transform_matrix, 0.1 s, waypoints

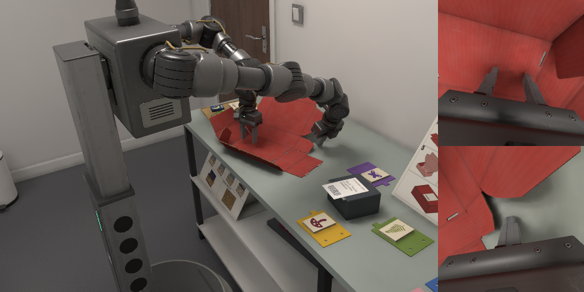R 685 -102 22, 1 43 -91, 100 -3 -1, 0. L 476 82 33, -1 0 -100, -28 96 0, 50. Base. Camera -273 -1158 809, 39 78 -48, 87 -48 -8
right matrix: 0.034 0.999 0.009 0.685 0.904 -0.035 0.425 -0.102 0.425 -0.006 -0.905 0.022; gripper: 0.000
left matrix: -0.961 -0.278 -0.005 0.476 -0.278 0.961 0.003 0.082 0.004 0.004 -1.000 0.033; gripper: 0.050
base: 0.000 0.000 0.000

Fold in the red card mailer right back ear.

right matrix: 0.033 0.999 0.014 0.687 0.905 -0.036 0.424 -0.095 0.424 -0.001 -0.906 0.020
left matrix: -0.961 -0.277 -0.001 0.476 -0.277 0.961 -0.003 0.082 0.002 -0.003 -1.000 0.011
base: 0.000 0.000 -0.001
